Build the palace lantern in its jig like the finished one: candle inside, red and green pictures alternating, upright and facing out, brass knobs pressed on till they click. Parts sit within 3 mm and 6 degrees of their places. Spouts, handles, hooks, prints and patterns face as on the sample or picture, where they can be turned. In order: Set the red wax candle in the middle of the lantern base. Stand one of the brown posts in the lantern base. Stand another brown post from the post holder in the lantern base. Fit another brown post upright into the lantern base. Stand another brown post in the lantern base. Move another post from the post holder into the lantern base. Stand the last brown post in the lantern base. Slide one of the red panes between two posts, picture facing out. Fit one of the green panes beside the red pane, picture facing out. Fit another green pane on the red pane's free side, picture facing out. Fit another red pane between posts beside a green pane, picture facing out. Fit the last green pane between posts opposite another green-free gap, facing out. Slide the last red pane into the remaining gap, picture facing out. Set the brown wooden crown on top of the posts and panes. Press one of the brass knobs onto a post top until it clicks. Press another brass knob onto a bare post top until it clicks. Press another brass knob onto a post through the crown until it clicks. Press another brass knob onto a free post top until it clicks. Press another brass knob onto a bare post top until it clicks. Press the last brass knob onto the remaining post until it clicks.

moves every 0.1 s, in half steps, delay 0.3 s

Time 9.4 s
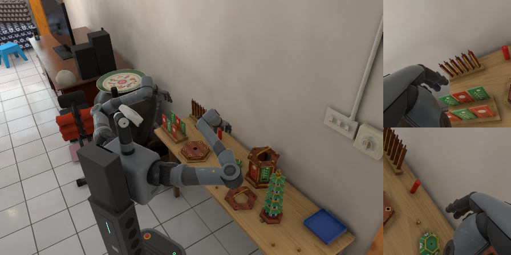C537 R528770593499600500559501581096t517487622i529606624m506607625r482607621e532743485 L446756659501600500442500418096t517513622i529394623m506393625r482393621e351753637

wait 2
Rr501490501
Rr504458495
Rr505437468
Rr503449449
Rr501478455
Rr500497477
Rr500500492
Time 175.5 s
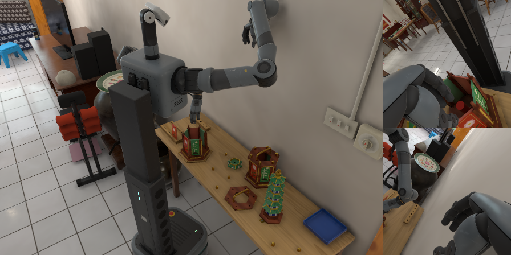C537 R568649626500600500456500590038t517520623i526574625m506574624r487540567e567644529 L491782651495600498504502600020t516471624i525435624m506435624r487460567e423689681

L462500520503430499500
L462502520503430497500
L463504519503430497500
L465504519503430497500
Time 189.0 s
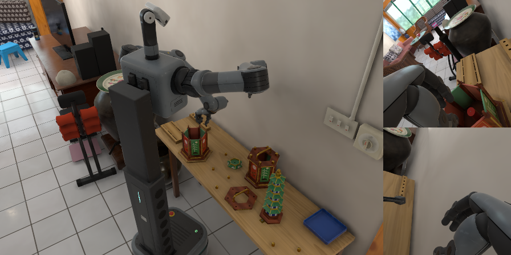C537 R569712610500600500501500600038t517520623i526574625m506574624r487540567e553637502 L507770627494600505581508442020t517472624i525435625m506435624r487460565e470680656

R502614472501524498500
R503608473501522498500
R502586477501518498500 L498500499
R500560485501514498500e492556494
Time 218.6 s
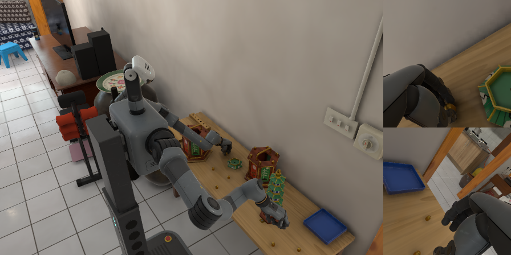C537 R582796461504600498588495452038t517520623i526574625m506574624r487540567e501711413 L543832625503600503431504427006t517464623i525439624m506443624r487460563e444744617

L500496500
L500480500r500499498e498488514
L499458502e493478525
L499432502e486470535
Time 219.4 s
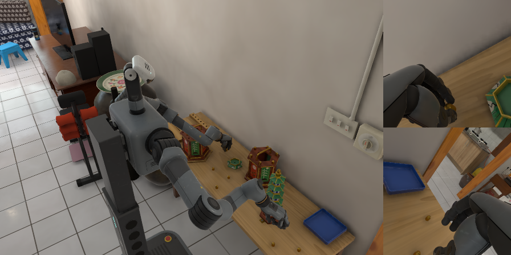C537 R582796461504600498588495452038t517520623i526574625m506574624r487540567e501711413 L543820625503600503431504427006t517464623i525439624m506443625r487458558e442740622

L501390513499508502500t502482493i499510496e484448536
L501390527499516502500e481442537
L499400541499526502500e472436538
L486438566499546502500
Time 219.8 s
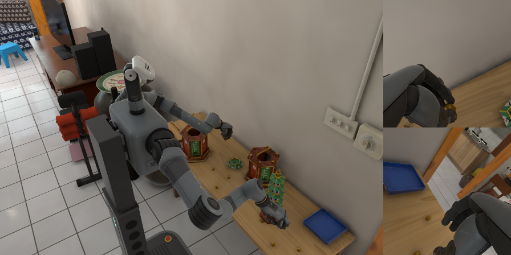C537 R582796461504600498588495452038t517520623i526574625m506574624r487540567e501711413 L543800626504600503430505429006t517464623i525440624m506443624r486457557e438730631

L469478583499564502500t501488496i499506498m500506497
L439498582497572501500t501487496i499507498
L416500565498572499500t501485495i499508498m500508497
L411500541498564499500t502483494i499509497m500509496e437424518
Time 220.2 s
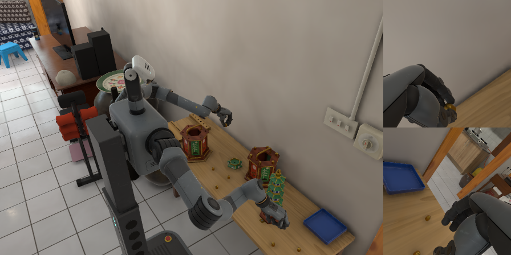C537 R582796461504600498588495452038t517520623i526574625m506574624r487540567e501711413 L542781635503600503416504446006t517464623i525440624m506443624r486457557e431717639

L419500523498554499500t502482494i499510497e454426510
L423500516498550499500t502482493i499510496
L420504508500550500500
Re500496500 L418504502500552500500e451498496
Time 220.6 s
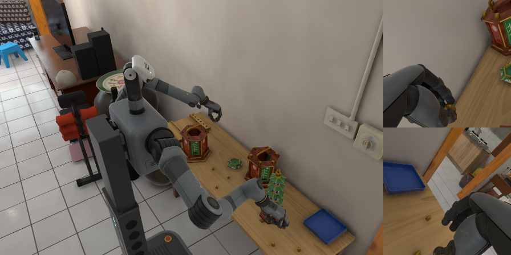C537 R581796461504600498588495452038t517520623i526574625m506574624r487540567e501711413 L524780649504600500400504499006t517464623i525440624m506443625r486457557e416703645

L423510500497548501500e454516495
L443514501497536501500
L468516499497522501500
L487512499t502485495i499509497m500508496
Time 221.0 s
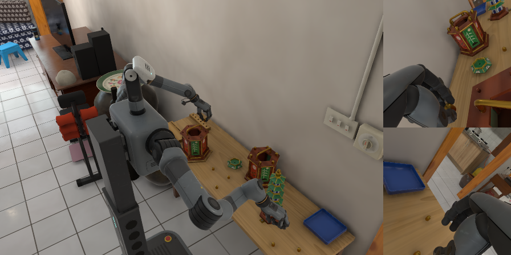C537 R582796461504600498588495452038t517520623i526574625m506574624r487540567e501711412 L508780650505600500407504535006t517464623i525440624m506443625r486457557e406696645

L496506498499502502500t501488496i499507498m500506497
hold
L498500499
hold
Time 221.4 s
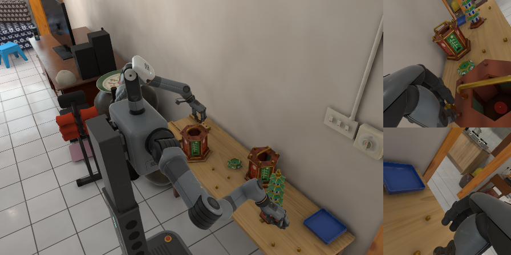C537 R582796461504600498588495452038t517520623i526574625m506574624r487540567e501711413 L501783650505600498412505548006t517464623i525440624m506443625r486457557e402698644

hold
hold
hold
L500506500
L500514500
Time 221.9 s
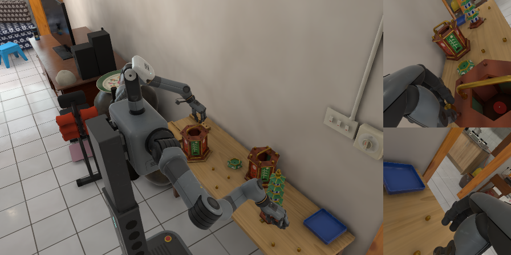C537 R581796461504600498588495452038t517520623i526574625m506574624r487540567e501711413 L501783650504600498412505548006t517464623i525440624m506443625r486457557e402698644

L500522500
L499524502
L499518502
L500512500
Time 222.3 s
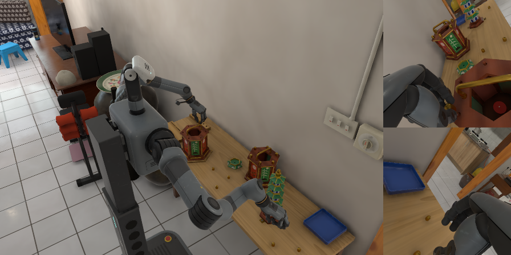C537 R581796461504600498588495452038t517520623i526574625m506574624r487540567e501711413 L501784650504600498412505548006t517464623i525440624m506443625r486457557e403699644

hold
hold
L500500500
hold
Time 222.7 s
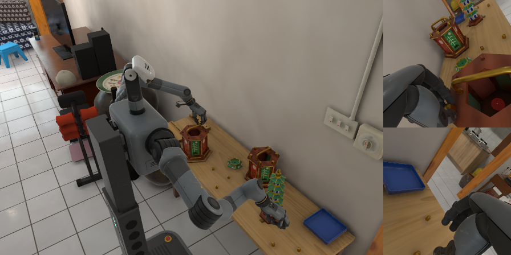C537 R582796461504600498588495452038t517520623i526574625m506574624r487540567e501711413 L501788650504600498412505548006t517464623i525440624m506443625r486457557e404701644

Lt501485495i499509497m500508497
L500504500t503476490i499514495m500512494
L498508499t503473488i499515494m500513493
L497512501t503472488i499515494m500513493
L497520501t504469485i499517493m500515492
L497522501t505465482i498519491m500516491
